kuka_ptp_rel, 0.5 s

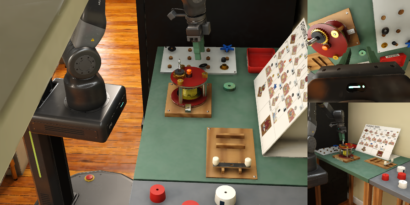R joints -36 22 101 -6 52 41, 442 174 137, 12 -2 -99, 3 100 -1, 48. Torso joints 464. Base. Camera 729 -1367 1041, -24 78 -58, 96 26 -4

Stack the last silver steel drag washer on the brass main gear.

PTP_REL {A1 -12.27, A2 10.36, A3 0.91, A4 -10.35, A5 -10.84, A6 28.56}
